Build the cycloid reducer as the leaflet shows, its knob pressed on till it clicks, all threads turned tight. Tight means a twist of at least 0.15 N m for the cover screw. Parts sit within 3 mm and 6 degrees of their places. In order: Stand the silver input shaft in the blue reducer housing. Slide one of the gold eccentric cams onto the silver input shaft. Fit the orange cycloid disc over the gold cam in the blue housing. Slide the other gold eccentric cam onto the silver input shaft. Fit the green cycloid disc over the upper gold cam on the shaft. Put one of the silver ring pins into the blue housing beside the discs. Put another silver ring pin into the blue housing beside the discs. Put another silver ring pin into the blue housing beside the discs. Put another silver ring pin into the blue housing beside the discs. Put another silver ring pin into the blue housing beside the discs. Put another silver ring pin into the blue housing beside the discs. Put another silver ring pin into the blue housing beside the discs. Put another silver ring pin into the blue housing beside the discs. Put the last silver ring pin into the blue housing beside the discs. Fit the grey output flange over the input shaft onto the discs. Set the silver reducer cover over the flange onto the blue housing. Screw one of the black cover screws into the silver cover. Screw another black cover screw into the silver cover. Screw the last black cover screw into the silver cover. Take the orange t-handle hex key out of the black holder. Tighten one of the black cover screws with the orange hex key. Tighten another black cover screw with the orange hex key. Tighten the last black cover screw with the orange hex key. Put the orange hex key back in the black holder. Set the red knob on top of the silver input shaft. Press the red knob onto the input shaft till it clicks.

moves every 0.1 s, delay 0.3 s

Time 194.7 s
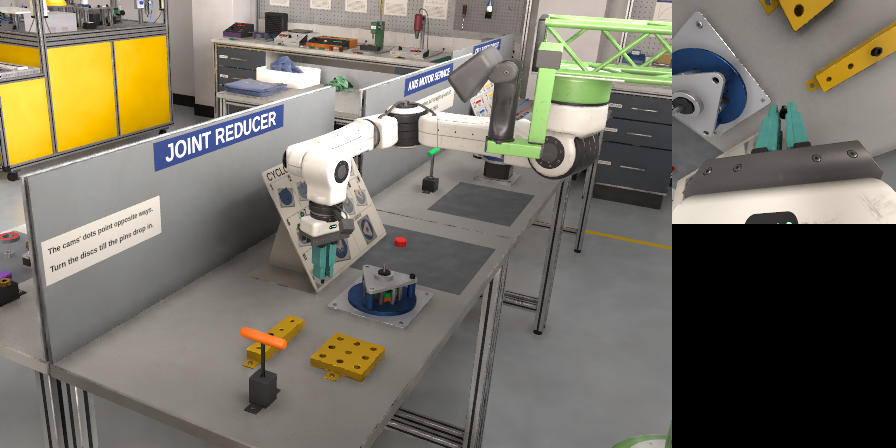C521 R504653574500600500428499431012e546587641

R532499544500457500500
R527502537500457500500
R521505529500459499500
R513507519501465499500
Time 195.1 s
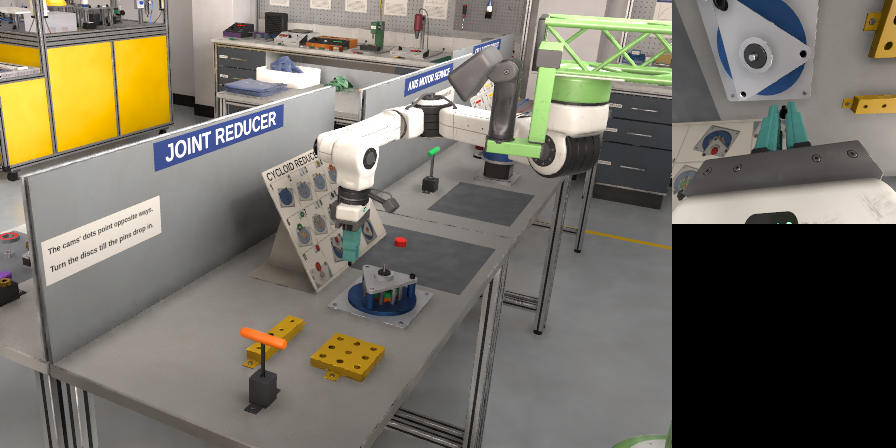C521 R518651593500600500476500403012e563585659

R507507511500472500500
R503508504500482500500
R501508501500491500500
hold
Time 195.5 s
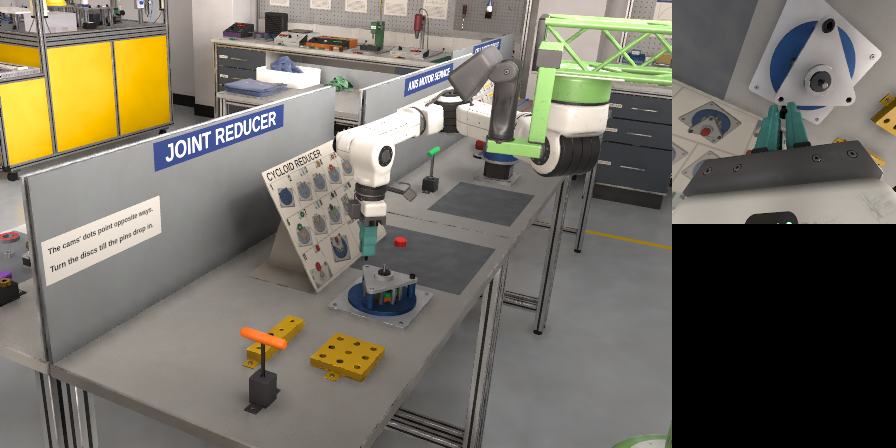C521 R526653603500600500530500405012e577584667

R500501500500499500500
hold
hold
R500501501500496500500
